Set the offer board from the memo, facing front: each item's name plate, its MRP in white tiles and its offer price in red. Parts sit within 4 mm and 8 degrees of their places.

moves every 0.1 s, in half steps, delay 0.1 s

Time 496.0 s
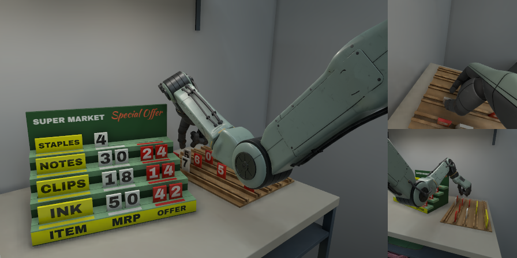C516 R495581501474592528583507555010t519535649i521577650m508552590r486548579e534556399

hold
R500498498
hold
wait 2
R500510502500500502500t500504500i500497500
R500520502t500505500i500495500
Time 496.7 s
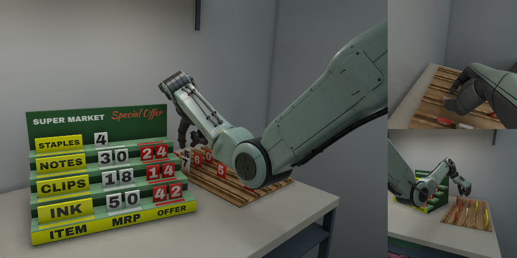C516 R495581501474592528583507555010t519535649i521577650m508552590r486548579e534556399

R500524500t500505500
R500520500498498500500t500505500i501495500
R500516500t500505500i501495500
R500514502500500500500t500505500i501495500
R500508500t500505500i501495500
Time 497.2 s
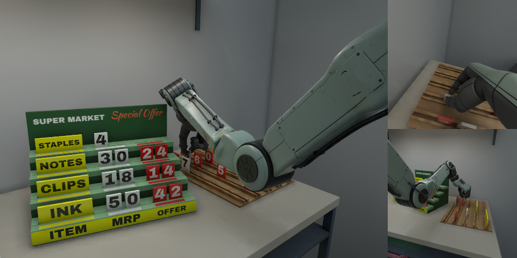C516 R495587501473592527583509555000t520543649i522570650m508552590r486548579e535557398

R500502500t500505500i500495500
Rt500503499i500497499
R500502500t500509496i501491496m500500497r500501498
Rt501515494i502486494m500499496r500500496
R500498500i503486494
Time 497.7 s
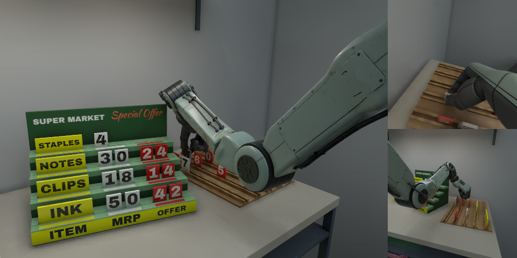C516 R495588501473592527583508555000t519546649i522567650m508552589r486548579e535558398

R500482496500498500500m500500496r500500497
R499462490502496500500t502514495m500500496r500500497
R496442472502486498500m500500496r500500497
R491430453504476496500m500500496r500501497
R490426441506470494500m500500496r500501497
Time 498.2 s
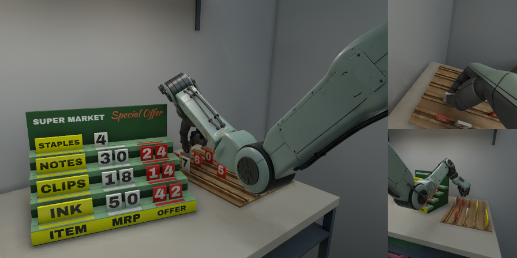C516 R494580498472592527580507560000t520547648i523566650m508552582r486548573e536559397

R489426433506466494500
R489428429506464494500i501486495m500501497r500501497
R487430431506464496500
R479436434506464496500
R472446436506464496500m500501499r500502499
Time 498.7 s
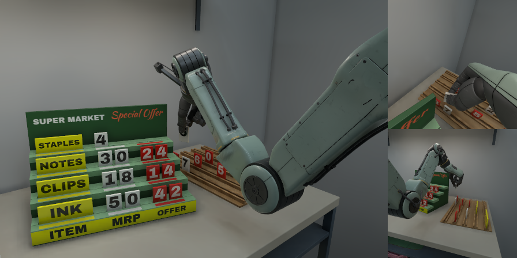C516 R491560480468592524558499582000t519547648i522567650m508553577r486550569e537564389

R460458441506464496500
R450470446506464498500
R443482450508464499500
R437492453508464501500
R431498459508464501500
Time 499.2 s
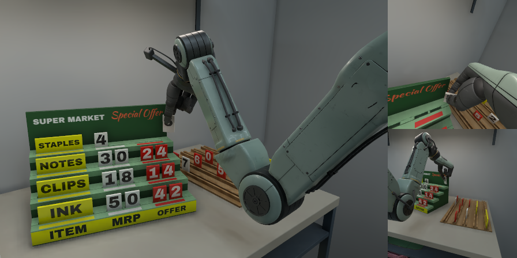C516 R480549464463591519527491596000t519547648i522567650m508554576r486552568e536566383

R426500465508464501500
R424502469506464502500
R424502473506464504500
R427504479508466505500
R435510485508472503500
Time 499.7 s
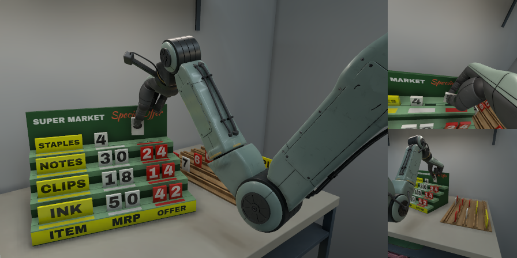C516 R459549454458590511493484598000t519547648i522567650m508554576r486552568e534567379

R455518491504480502500
R474524494502488504500
R490518499
R500506500
hold
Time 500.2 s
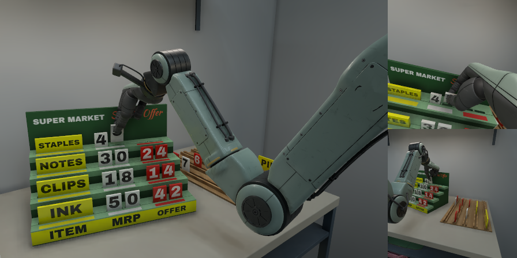C516 R448554451454589508477480595000t519547648i522567650m508554576r486552568e534568378

hold
R500500500
R500502496500498498500
R500504494500496498500
R500504498496498498500
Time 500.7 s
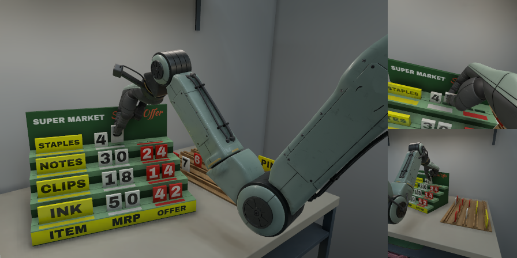C516 R448554450455589507476480595000t519547648i522567650m508554576r486552568e534568377

R498504502492500495500
R498508504
R500512502
R500512500
R500510502504500502500
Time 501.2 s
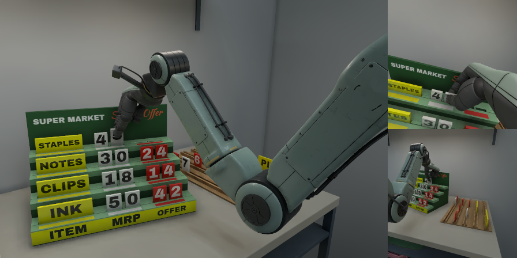C516 R448556451457590504476484596000t519547648i522567650m508554576r486552568e534567378

R500510502506500502500
R500510502506500502500
R498506502
Rt503513496i503485495
hold
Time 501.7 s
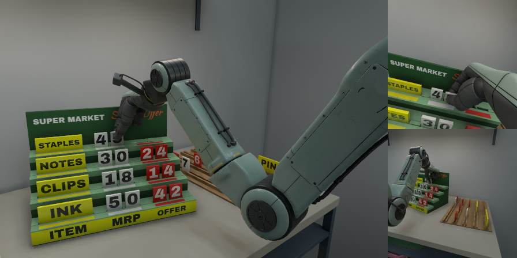C516 R447559451455589507476480595000t519548648i522567650m508554576r486552568e536569376

hold
R502500498512500507500t502510497i501489496
R502502496523500512500t500503499i500496499
R502502494529500512500t499500500i500501500
R502500494527500512500t500499500
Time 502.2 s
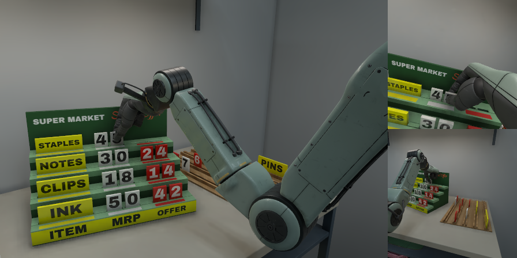C516 R448559451450584519477465591000t520546648i522568651m508554576r486552568e541573370

R502500496519500509500
R500498498510500505500t500499499i500500499
R500488500504500502500t500497499i499502499
R502478502t500493500i499507500m500499503r500498503
R510472503498506498500t500490501i498509500m500497505r500497507
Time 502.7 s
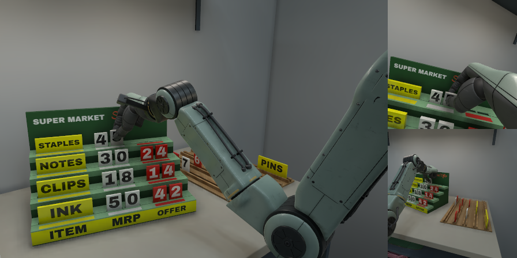C516 R448556451446580527479456587000t520543648i522570650m508554576r486552568e545575367

R522472504496512496500t500493501i499506500m500499509r500497508
R536480507495518492500t500497500m500501506r500499507
R547490509491524487500m500500504r500500505
R553500512489528487500i500499500m500500503r500500503
R557506514489530487500
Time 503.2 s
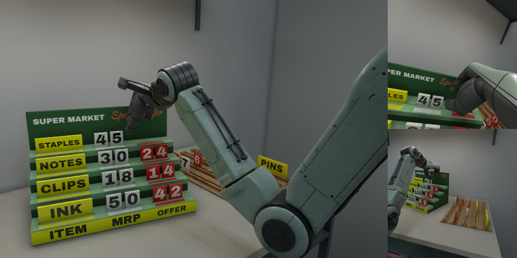C516 R457552453456585531491462592010t520536648i521578650m508552586r486549578e541573369

R561508516487532485500m500500503
R561506516487532485500m500500503r500500501
R559508520485532487500
R556510526485530487500
R552510534483530487500
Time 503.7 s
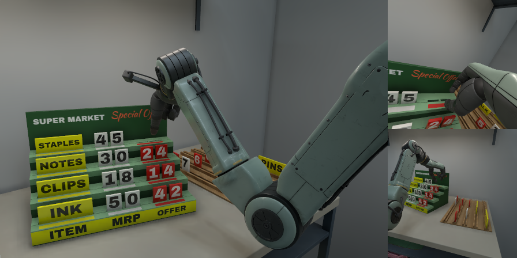C516 R474554458475592530515473595010t520536648i521577650m508552590r486549580e537571373

R547512539483530487500
R543516549481530489500
R536520557481528489500
R530522562481528489500
R523524566481528491500
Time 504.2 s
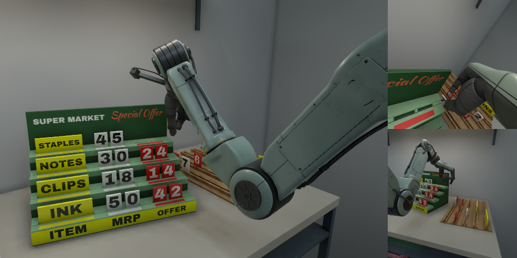C516 R487559470492598517539487591010t520536648i521577650m508552590r486549580e531564384

R513526567480528493500
R507526567480526493500
R502526558480524495500
R495526548482522497500
R489524537484522497500
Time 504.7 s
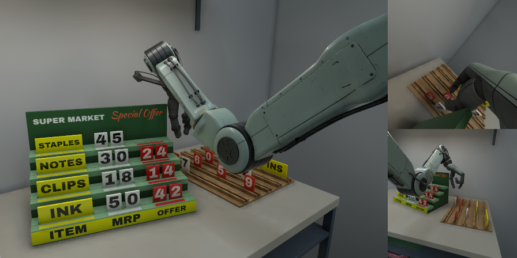C516 R490566487501600498561501580010t520536648i521577650m508552590r486549580e525549401

R488524527486522497500
R486524523486520499500
R487526517488518499500
R487528513488518499500
R487532509490516501500
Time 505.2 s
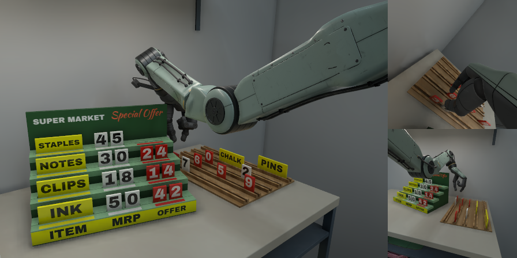C516 R487574493502599483575510565010t520536648i521577650m508552590r486549580e519532413

R492534505494510502500
R496534500496506500500
R498520500498504500500
hold
hold
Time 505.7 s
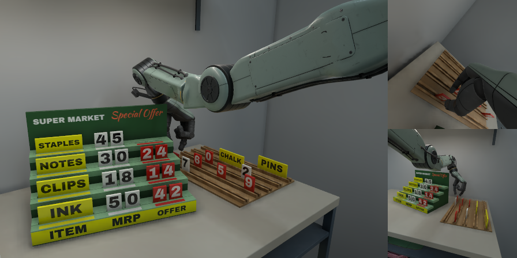C516 R485581494500597478580513558010t520536648i521577650m508552590r486549580e516521418

R500500500
hold
R500502500t500501500i500499500
R500510500t499504500i500496500
R502518502i500496500
R502520502t500504500i500495500
R504520502t500503500i500495500
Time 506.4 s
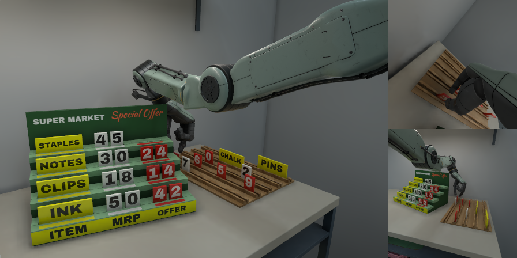C516 R485583494500597478580513558005t519539648i521574650m508552590r486549580e516521418

R504518504t500503500i500495500
R504514504t500503500i501495500
R502506502t500504500i501495500
R502504502i501495500
Rt500499500i500498500
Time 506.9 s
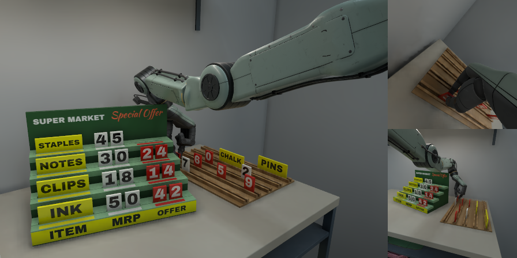C516 R486588495500597478580513558000t519543648i522567651m508552590r486549580e516520419

Rt501505498i501494497m500500499r500500499
Rt502511496i502489495m500500496r500500496
R500498500t502516495i502486494
R500482498500498500500t501514496m500500496r500500496
R502462498500494500500m500500496r500500497
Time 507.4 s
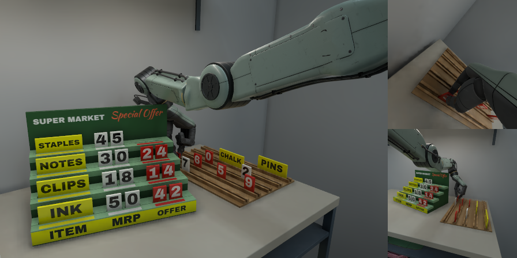C516 R486587495500597478580513558000t519545648i522564650m508552586r486549576e516521418

R506450496502488498500t502513496m500500496r500500497
R508446495504484496500m500500496r500501497
R509450491504480494500
R511454487506474494500m500500496r500501497
R511458481508470495500
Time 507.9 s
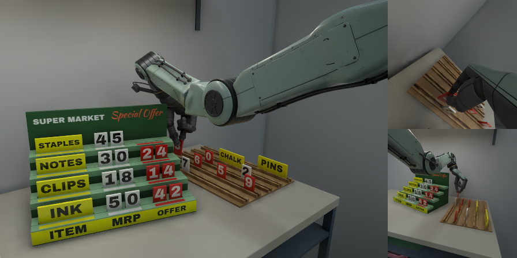C516 R488575494505598481573509568000t519545648i522565650m508552581r486550572e518529415

R512462473508470495500m500501497r500501497
R510462469510470495500
R509460461510470495500
R505458452510468497500m500501499r500501499
R500454446512466497500
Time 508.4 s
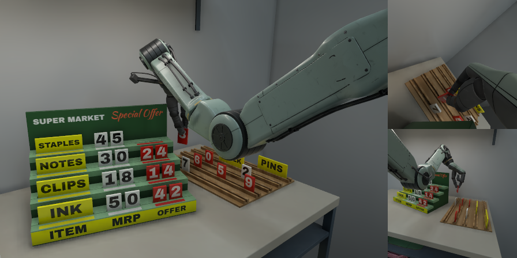C516 R491563487513599493550499586000t519545648i522565650m508553577r486551568e522545404

R494450439514466497500
R486450437512466497500
R476454436512466497500
R464464439512466497500
R454476447510464499500
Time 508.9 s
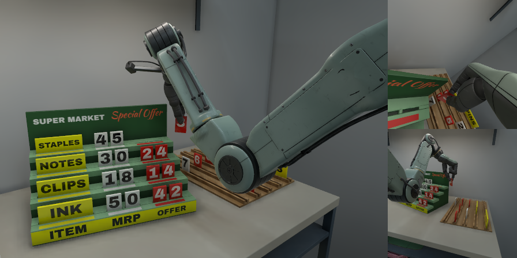C516 R489550471514598511520486597000t519545648i522565650m508554576r486552568e524556391

R443488454510464499500
R432498463510464499500
R428508471508466501500
R425518477508468501500
R441528486508474503500
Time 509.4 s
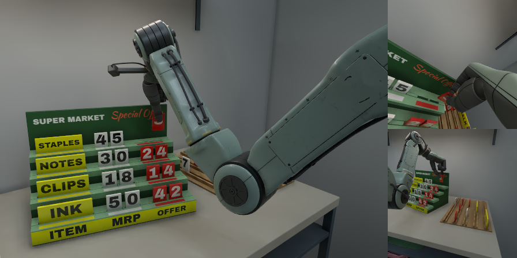C516 R472547460509596525486476596000t519545648i522565650m508554576r486552568e523560382

R464532493504484502500
R484526497502492502500
hold
R500502500
hold
